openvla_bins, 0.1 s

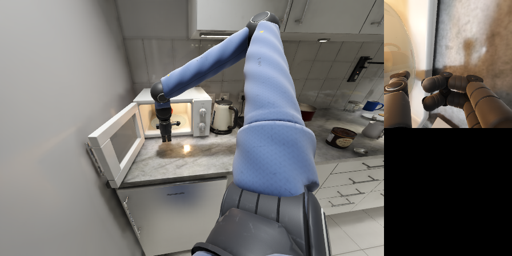R -162 70 825, -10 60 79, 20 79 -58, 50, tips 0 -98 174, 15 -25 119, -15 -25 119. Camera 438, 0 -87 -49

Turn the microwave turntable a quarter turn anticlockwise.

137 127 130 128 132 131 59 128 128 128 128 128 128 128 128 128
